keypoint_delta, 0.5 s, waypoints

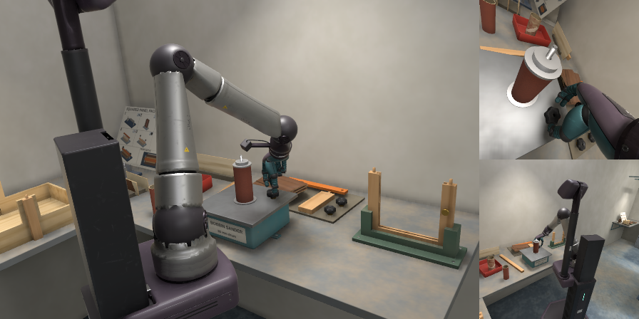R 58 487 1172, 0 100 -1, -18 0 98, 47, tips 16 16 124, 24 78 125, 7 77 125, -10 40 66, -21 39 59. Base. Camera 1427, -3 32 95, 100 9 0

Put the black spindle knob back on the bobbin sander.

R501516499499500506500500497t499501501i499498501m499499500r500500501l500500500 B500500500
